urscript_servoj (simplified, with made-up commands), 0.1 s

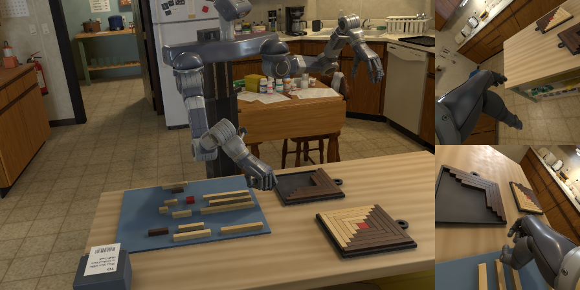R joints 11 46 -4 72 31 -91 -37, 607 -188 48, -3 5 -100, 79 62 0, 10, tips 17 29 107, 17 65 108, 7 43 74, -10 40 66, -22 40 59. L joints 90 86 -46 101 88 -97 8, 393 432 284, 0 0 -100, -100 0 0, 96, tips 15 12 123, 21 -106 124, 4 -106 125, -13 -107 122, -28 -104 102. Torso joints 551. Base. Camera 1614 -761 696, -85 36 -38, 42 90 -8
right: servoj([0.2000, 0.7965, -0.0747, 1.2614, 0.5378, -1.5876, -0.6431])
right: rq_move(229)
right: set_thumb([0.017, 0.029, 0.107])
right: set_index([0.017, 0.065, 0.108])
right: set_middle([0.007, 0.043, 0.074])
right: set_ring([-0.010, 0.040, 0.066])
right: set_little([-0.022, 0.040, 0.059])
left: servoj([1.5690, 1.5038, -0.8097, 1.7566, 1.5397, -1.6937, 0.1429])
left: rq_move(0)
left: set_thumb([0.015, 0.012, 0.123])
left: set_index([0.021, -0.106, 0.124])
left: set_middle([0.004, -0.106, 0.125])
left: set_ring([-0.013, -0.107, 0.122])
left: set_little([-0.028, -0.104, 0.102])
set_torso([0.551])
set_base([0.000, 0.000, 0.0000])

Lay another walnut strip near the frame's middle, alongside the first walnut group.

right: servoj([0.2856, 0.7947, -0.0419, 1.2776, 0.4880, -1.5912, -0.6092])
right: set_index([0.018, 0.065, 0.108])
right: set_little([-0.021, 0.039, 0.059])
set_base([0.000, 0.000, 0.0002])
